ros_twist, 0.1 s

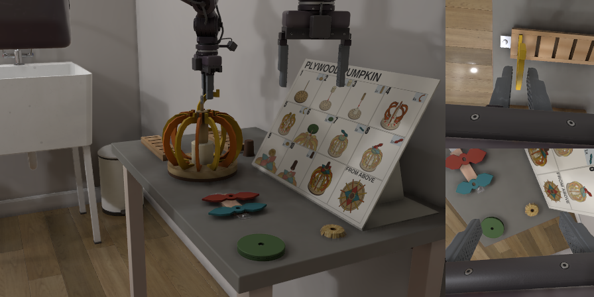R 515 -317 1022, -1 0 -100, 93 -38 -1, 95. L 588 311 893, 0 0 -100, -1 -100 0, 17. Base. Camera -16 -1044 1146, 42 87 -28, 90 -44 0

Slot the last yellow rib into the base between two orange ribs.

right_twist: {linear: {x: 0.000, y: 0.000, z: 0.000}, angular: {x: 0.00, y: 0.00, z: 0.00}}
right_gripper: {position: 0.095}
left_twist: {linear: {x: 0.000, y: 0.000, z: 0.000}, angular: {x: 0.00, y: 0.00, z: 0.00}}
left_gripper: {position: 0.000}
cmd_vel: {linear: {x: 0.000, y: 0.000}, angular: {z: 0.00}}
